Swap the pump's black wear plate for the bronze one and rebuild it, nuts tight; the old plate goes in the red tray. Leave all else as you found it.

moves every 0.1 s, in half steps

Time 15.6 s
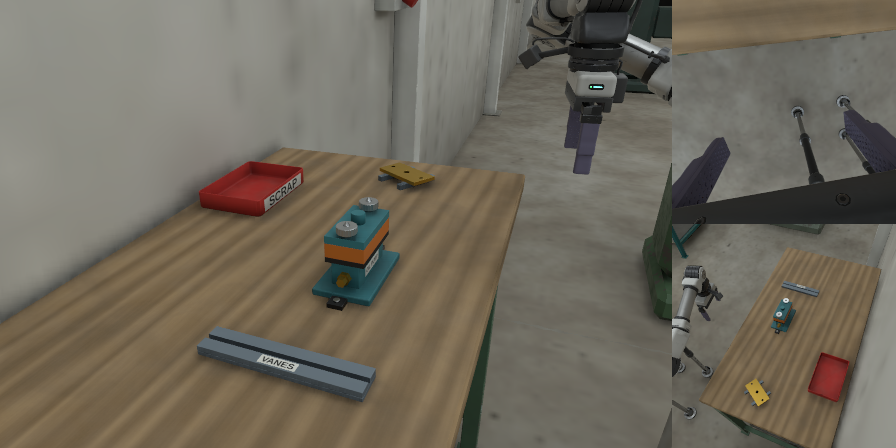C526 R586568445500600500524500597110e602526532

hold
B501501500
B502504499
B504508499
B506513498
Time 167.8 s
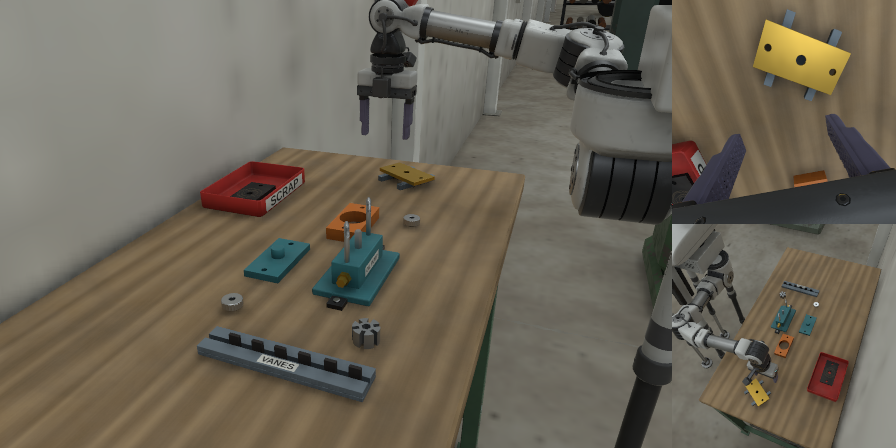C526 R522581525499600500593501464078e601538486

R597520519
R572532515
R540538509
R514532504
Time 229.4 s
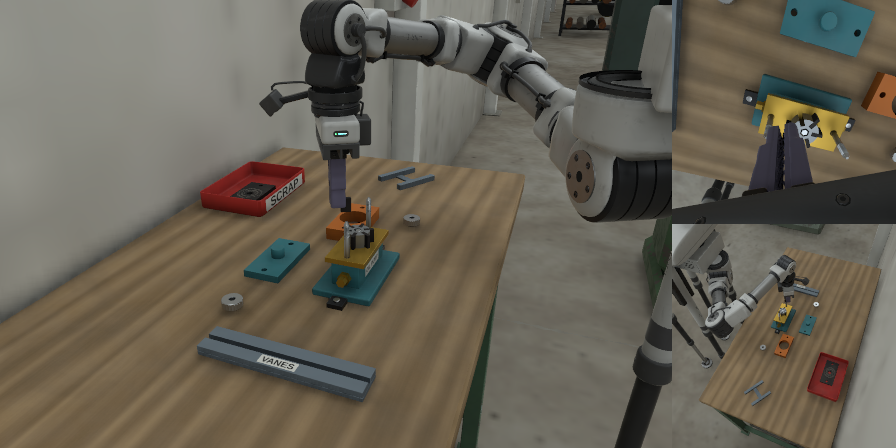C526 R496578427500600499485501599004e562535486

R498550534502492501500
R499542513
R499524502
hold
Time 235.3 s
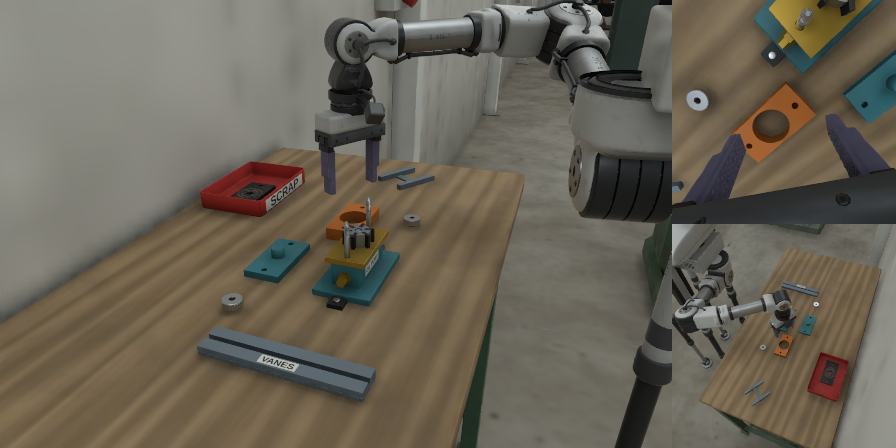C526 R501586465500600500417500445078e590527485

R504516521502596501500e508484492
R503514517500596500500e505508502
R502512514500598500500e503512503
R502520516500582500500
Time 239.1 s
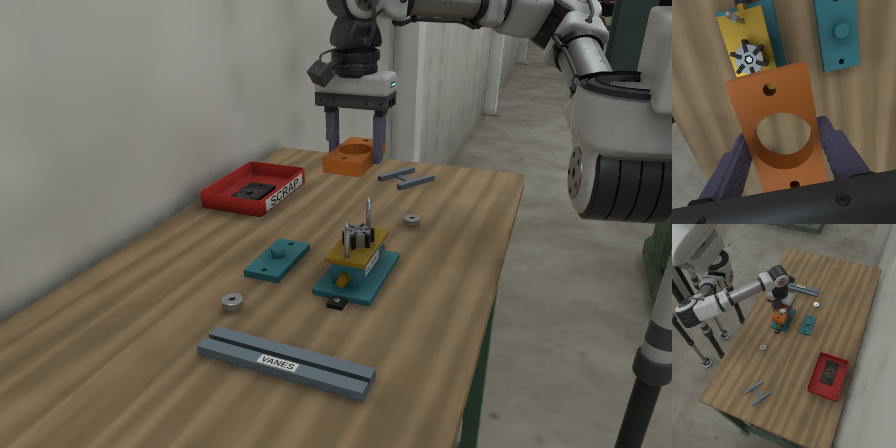C526 R503568447500600501407500536060e587521483

R503508394
R504522408
R502532442
R501536472
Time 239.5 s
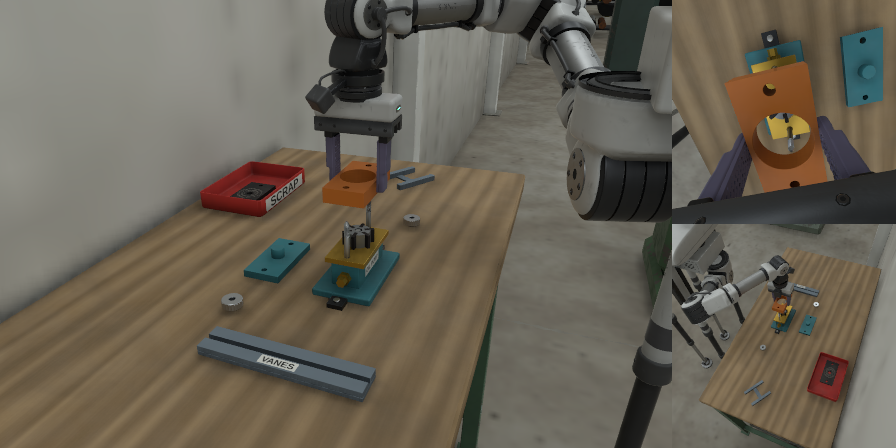C526 R504574431500600501407500536060e580518482

R499522493
hold
R500496500
hold
hold
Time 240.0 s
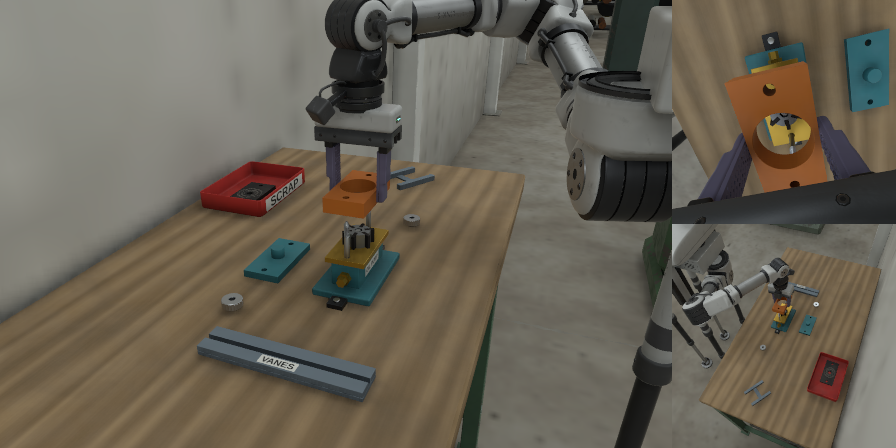C526 R504576431500600500407500536060e579519482

R500504500
R501514503
R501520503
R501520503e499516508
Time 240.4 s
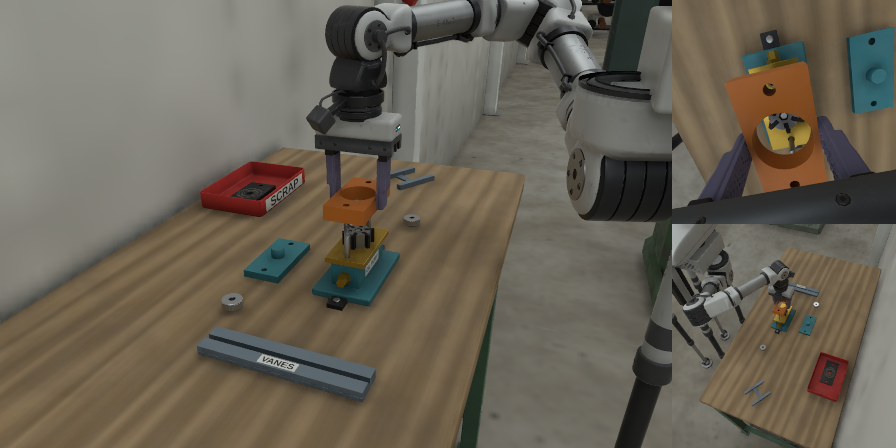C526 R504580431500600500407500536060e579520483

R502520501e497516507
R502522501e498514505
R500526500e498512505
R500530500e496512505
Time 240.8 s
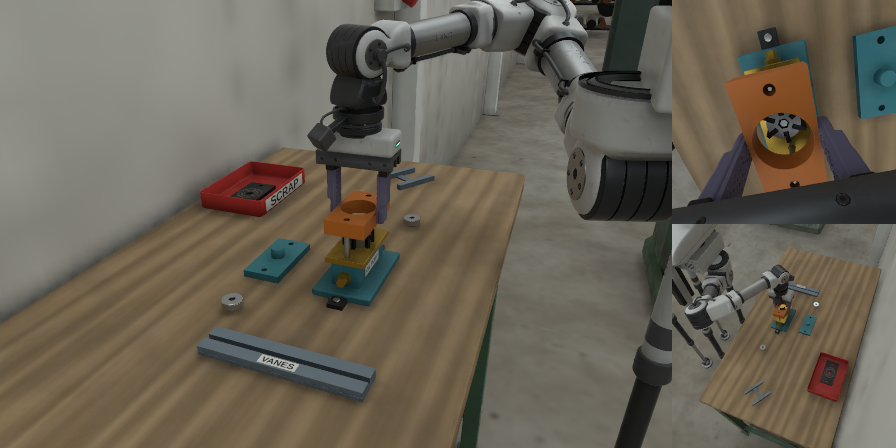C526 R504585431500600500407500536060e578523484

R500526500e497508503
R501520498e498506504
R501518498e497506503
R500518500e497508503
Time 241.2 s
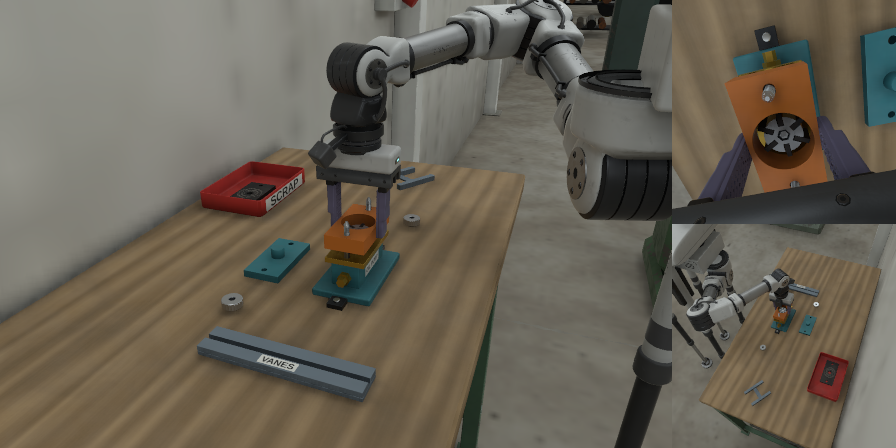C526 R504591431500600500407500536060e577525485

R500518500e498510504
R500516500e499506502
hold
hold
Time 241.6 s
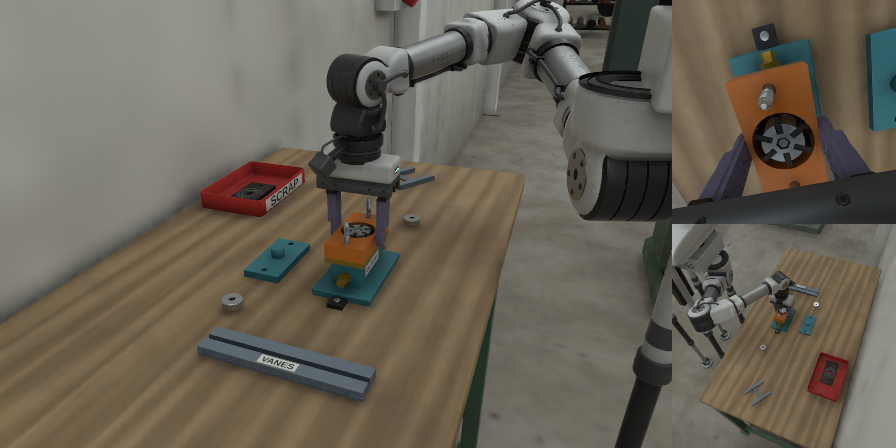C526 R504594431500600500407500536060e577526485

R502504501500500500512
hold
hold
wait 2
R500500500
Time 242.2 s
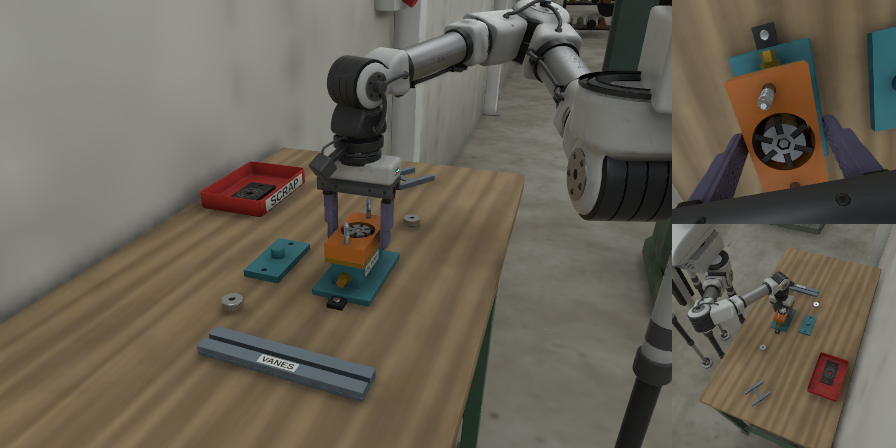C526 R504594432500600500407500536072e577526485

R500496500
R500476500
R496454500500500500506
R477436507
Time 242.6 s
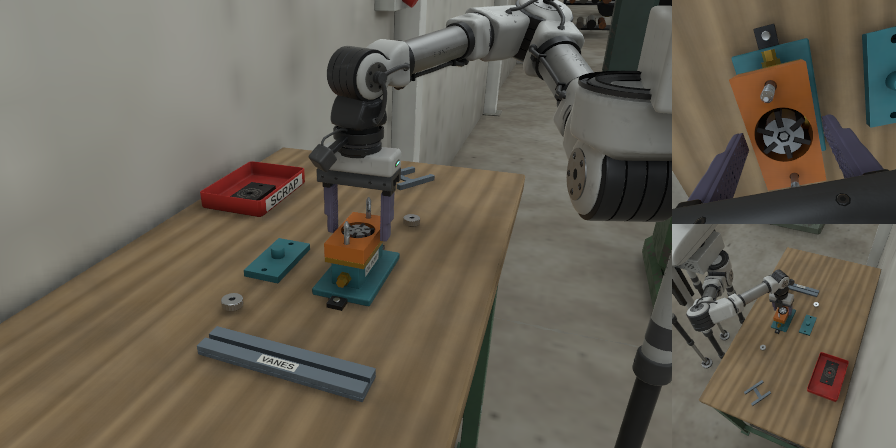C526 R504590432500600500407500536072e578525485

R451436516
R421462524
R400492532
R392518535e419520495
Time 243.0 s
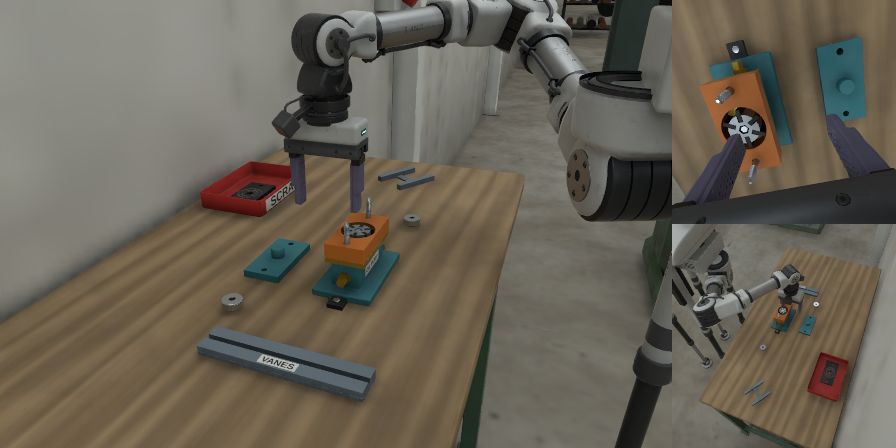C526 R490582436500600500407500536078e568521483

R397534535e421530495
R420556528
R445574519
R472572509
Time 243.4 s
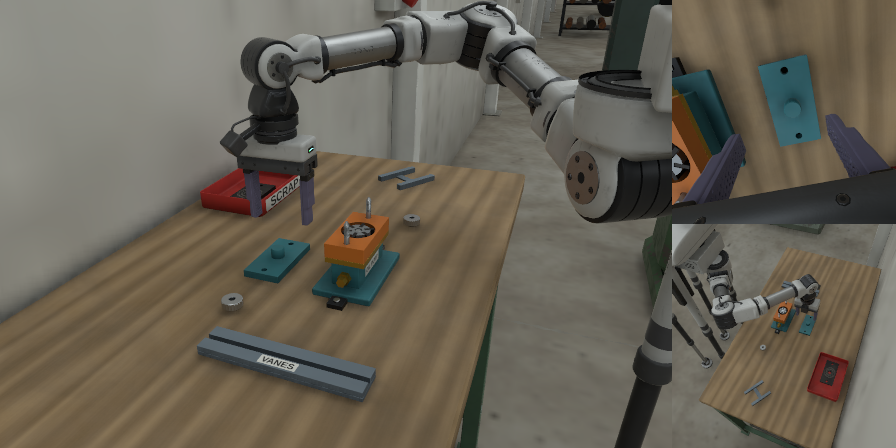C526 R473592442501600500407501536078e554528482

R489554504
R497528501
hold
R501500498
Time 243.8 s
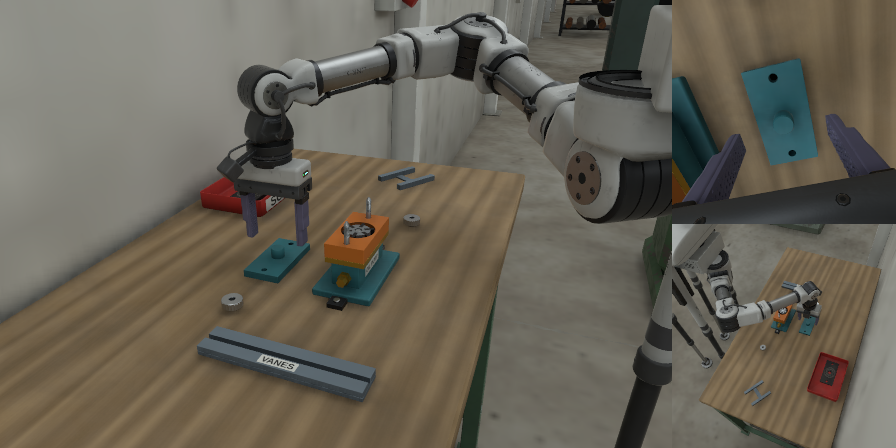C526 R472599442500600500407500536078e553531482

hold
hold
R500500500
R500502500
R500514500
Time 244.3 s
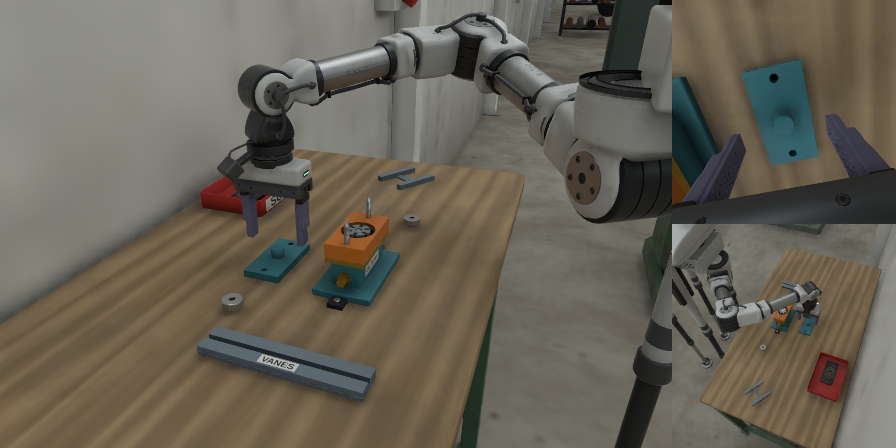C526 R472599442500600500407500536078e553531482

R498528499
R498536499
R500538500500502500500
R500532500
